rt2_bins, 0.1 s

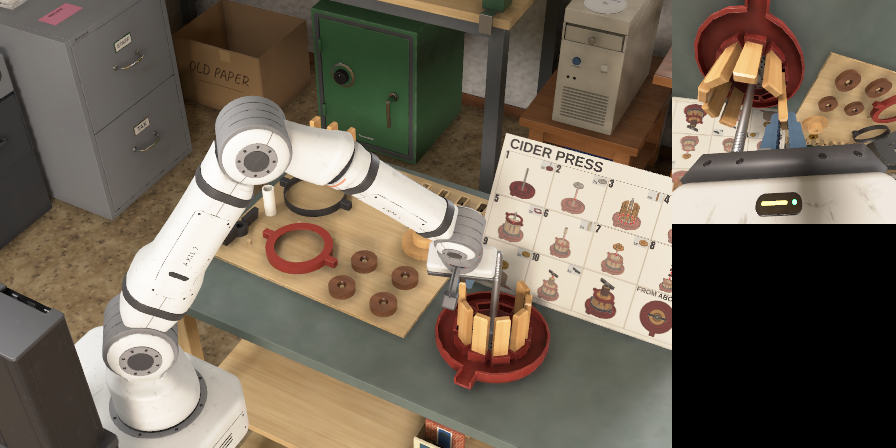R 489 -359 154, 43 14 -89, -32 95 0, 11. Base. Camera -603 -826 1303, 63 42 -65, 52 -85 -5

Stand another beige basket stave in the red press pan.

0 128 128 124 128 128 128 255 128 128 128
